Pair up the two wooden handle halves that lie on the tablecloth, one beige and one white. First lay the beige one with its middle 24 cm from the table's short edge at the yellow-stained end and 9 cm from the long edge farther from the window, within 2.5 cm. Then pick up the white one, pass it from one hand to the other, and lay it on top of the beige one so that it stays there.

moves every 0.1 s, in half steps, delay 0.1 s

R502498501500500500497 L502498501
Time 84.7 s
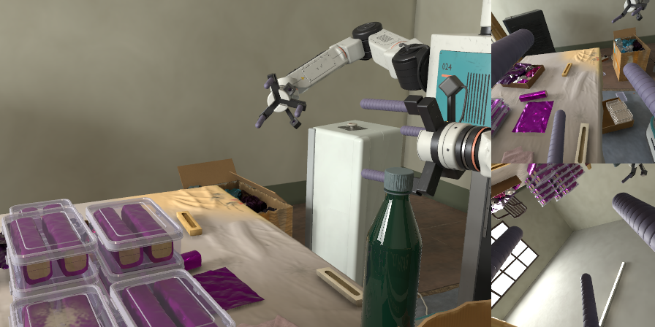C515 R516559620482507402596521484116e604516731 L551545470441507580580497560116e677504443

R496502492502496505500
R488510481505492510492
R480518467509486516500
R475524457513480524495
R472526452514478526500
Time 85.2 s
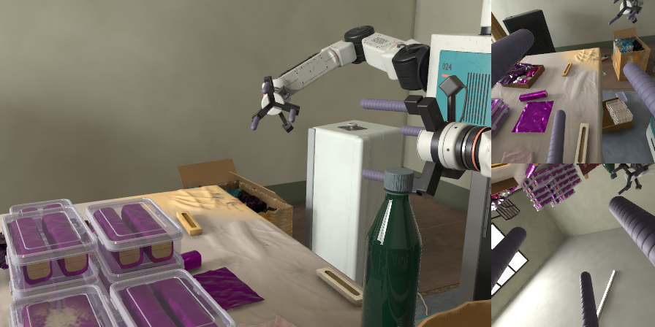C515 R512562613492512401594534496103e593521729 L551545469441507580580497560116e677504443

R470526452514478526496
R470526452514478526500
R470526453514478526495
R470526453514478526500
R468528453514478526495
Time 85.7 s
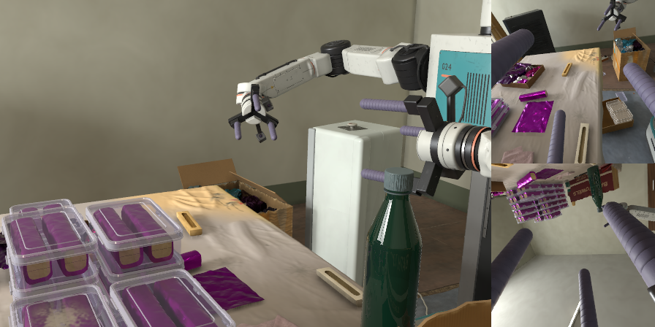C515 R503570601507523403583553519094e576530723 L551545470441507580580497560116e677504443

R468528453514480526500
R470526453514480526495
R470526453514478526500
R467528455514478526495
R467528455514478526500e440530437
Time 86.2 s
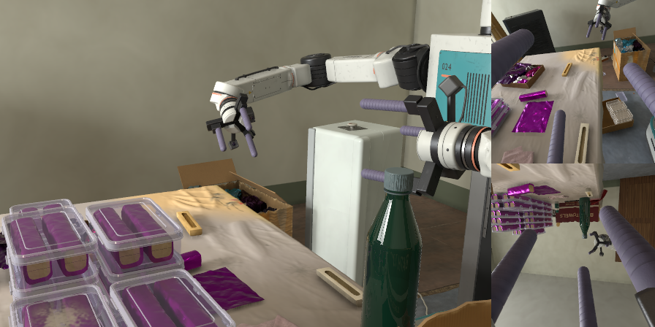C515 R494578588520539410560567543080e557540710 L551545469441507580580497560116e677504443

R467528455514478526495
R467528455514480526500
R467526455514480526495
R467526455514478526500
R465528456514478528495
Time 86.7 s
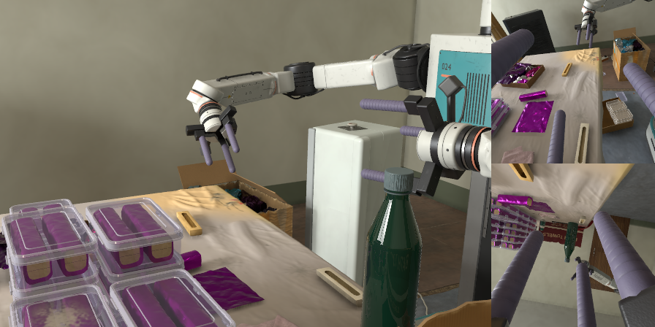C515 R483587573527558423528572564069e539545688 L551545469441507580580497560116e677504443

R465528456514480528500e457506422
R465526456514480526496e463506419
R465526456516478527500e468502417
R465528456515478529495
R465528456514478528500
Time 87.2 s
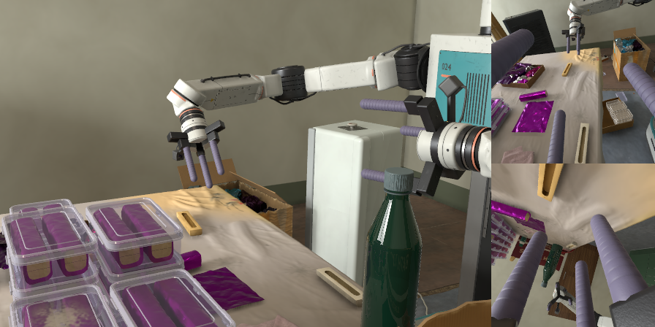C515 R473595561525574438495565576055e530546666 L551545469441507580580497560116e678504443

R464526458514480526497
R466522463513482524500
R474518470510484520500
R483510481505490515500
hold
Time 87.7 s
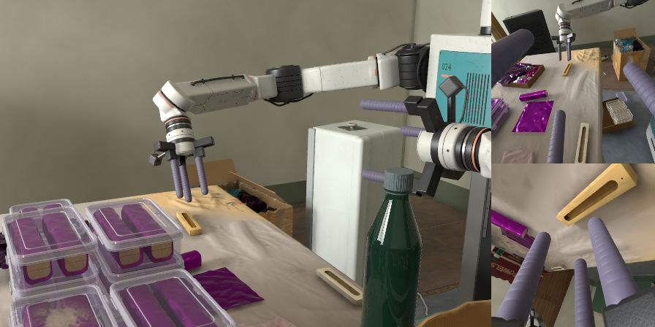C515 R464601551520584450470554579052e526544649 L551545469441507580580497560116e678504443

hold
hold
hold
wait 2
R503496503
hold
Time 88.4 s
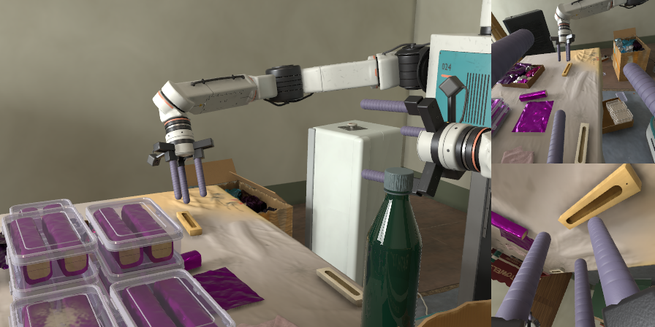C515 R464601551519584450470554579052e526544649 L551545469441507580580497560116e678504443

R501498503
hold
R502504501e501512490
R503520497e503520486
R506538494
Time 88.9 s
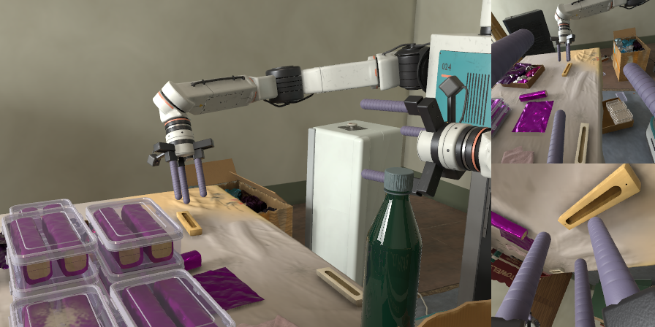C515 R464603551519584450470554579052e526546648 L551545469441507580580497560116e678504443

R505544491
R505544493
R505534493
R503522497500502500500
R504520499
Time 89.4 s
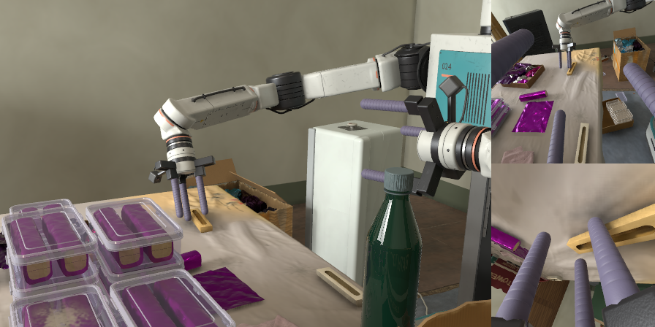C515 R465612549519584450471554579052e527549646 L551545469441507580580497560116e677504443

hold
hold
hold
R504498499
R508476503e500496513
